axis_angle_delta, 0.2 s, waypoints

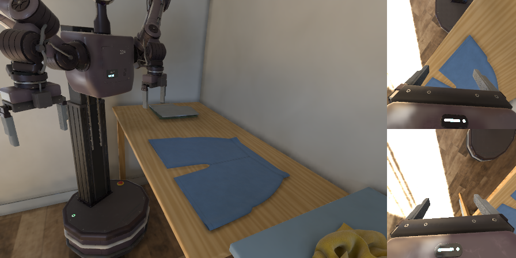R 366 -493 265, 0 0 -100, 0 100 0, 110. L 375 -32 249, 0 0 -100, -1 100 0, 110. Base. Camera 936 -776 528, -40 83 -39, 88 47 9

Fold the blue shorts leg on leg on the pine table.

right position: 0.0 0.0 0.0; rotation: -0.73 -0.67 -0.12 0.1
left position: 0.7 1.3 -0.2; rotation: -0.31 0.13 0.94 3.2; gripper: 7.0
base: 0.0 0.0 0.0
